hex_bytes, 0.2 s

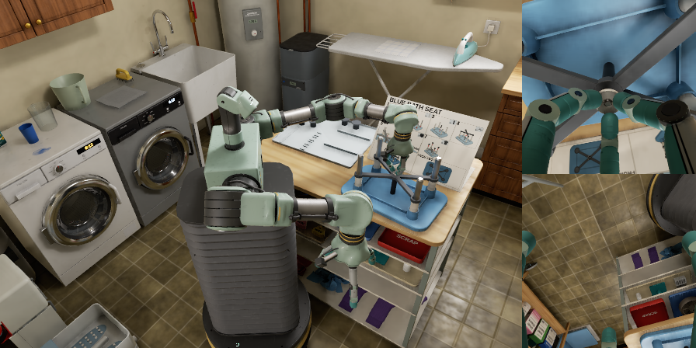R 151 841 597, 0 100 0, 1 0 100, 142, tips 0 -82 147, 71 41 147, -71 41 147. L 447 965 1162, 0 100 0, -90 0 43, 15, tips 0 13 146, 15 -8 146, -14 -7 146. Base. Camera 1952, -6 63 78, 100 9 0

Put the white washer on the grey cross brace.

8008008008008008000008008008008008008008008008007FF7FE866800800800FF1800800800800800800800800800800800800
